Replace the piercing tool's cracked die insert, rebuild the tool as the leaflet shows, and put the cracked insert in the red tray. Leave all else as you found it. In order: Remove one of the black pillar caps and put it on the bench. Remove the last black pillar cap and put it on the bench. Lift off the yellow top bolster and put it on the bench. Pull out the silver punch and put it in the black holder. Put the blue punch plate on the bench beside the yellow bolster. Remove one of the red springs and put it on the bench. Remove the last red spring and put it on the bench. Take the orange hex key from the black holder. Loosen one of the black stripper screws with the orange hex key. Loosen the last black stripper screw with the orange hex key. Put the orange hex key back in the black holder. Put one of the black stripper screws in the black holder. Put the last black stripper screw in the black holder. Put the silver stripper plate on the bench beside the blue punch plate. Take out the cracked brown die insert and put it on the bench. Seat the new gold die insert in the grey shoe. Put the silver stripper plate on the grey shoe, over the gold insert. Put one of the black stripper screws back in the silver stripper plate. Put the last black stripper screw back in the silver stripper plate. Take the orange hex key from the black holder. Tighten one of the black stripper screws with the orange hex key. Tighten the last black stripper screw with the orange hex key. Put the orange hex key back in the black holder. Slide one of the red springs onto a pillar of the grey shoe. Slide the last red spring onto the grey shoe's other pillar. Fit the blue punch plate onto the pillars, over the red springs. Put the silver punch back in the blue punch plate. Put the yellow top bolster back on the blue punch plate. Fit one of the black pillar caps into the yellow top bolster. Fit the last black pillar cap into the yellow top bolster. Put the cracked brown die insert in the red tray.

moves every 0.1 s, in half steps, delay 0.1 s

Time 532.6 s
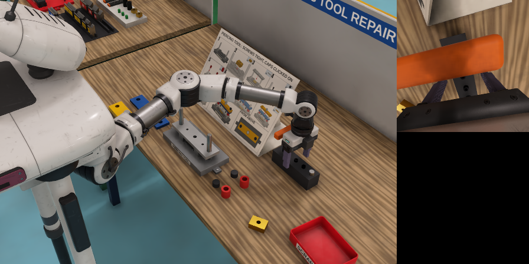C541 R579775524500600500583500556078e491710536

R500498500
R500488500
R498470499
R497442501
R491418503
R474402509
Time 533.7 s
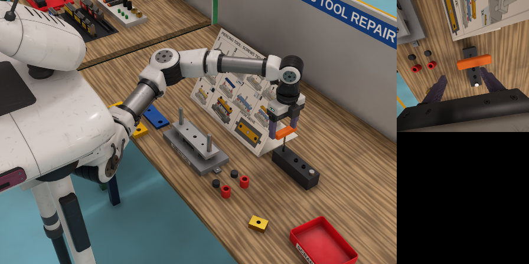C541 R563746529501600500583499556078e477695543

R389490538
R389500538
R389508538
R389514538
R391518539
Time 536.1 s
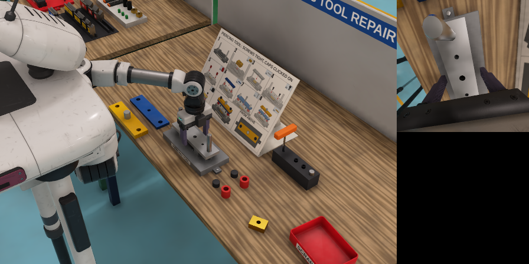C541 R497775551500600500582500557078e407708554

hold
R500500500500500500460
R502500501500500500490
R500496500500500500490
R500488500500500500490
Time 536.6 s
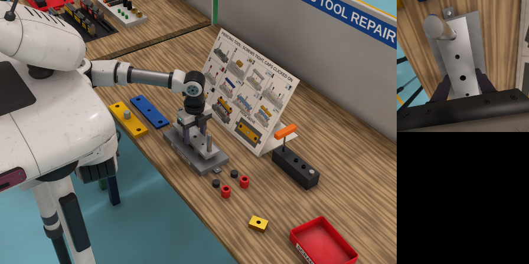C541 R496775551500600500582500557056e407708554

R498474499
R498450499
R498434499501500498500
R500422500
R501422498
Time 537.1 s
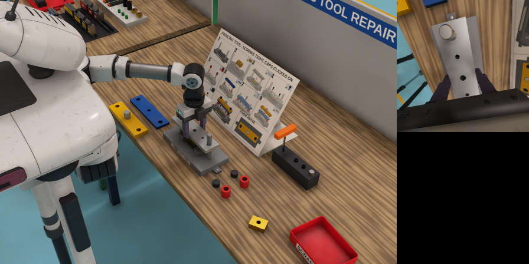C541 R496764551500600500582500557056e406703553

R500426500
R501438498
R500452500
R500470500
R498484499
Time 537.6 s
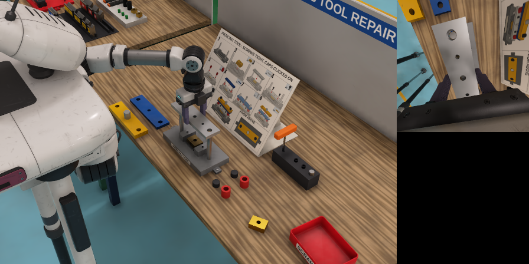C541 R496752551500600500582500557056e407697552

hold
hold
R500492500
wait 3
R495494511
R488494528
R477492555
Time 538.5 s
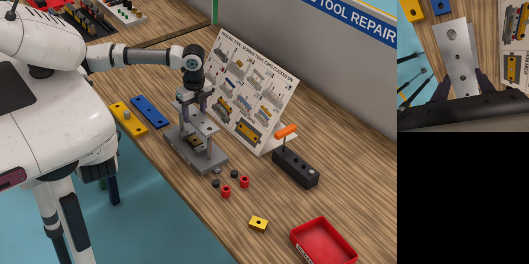C541 R496751552500600500582500557056e406697551

R468492578
R460492597
R458492607
R455490612
R456492613
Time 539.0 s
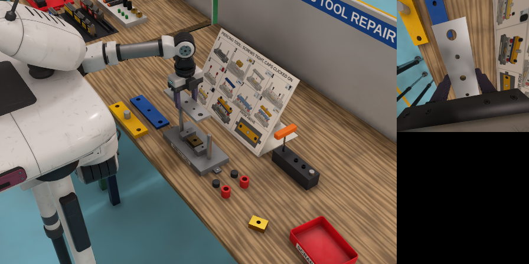C541 R487751574500600500582500557056e400699550

R455498612
R456508610
R458524607
R464542599
R469566583
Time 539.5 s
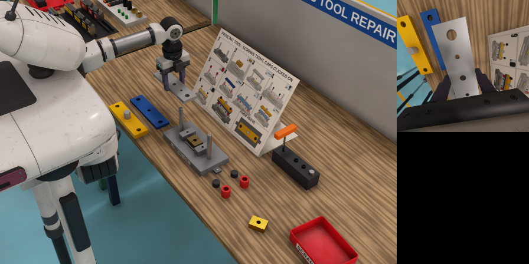C541 R475755602500600500582500557056e403704552

R474582567
R482596544
R490598525
R499586509
R502564501
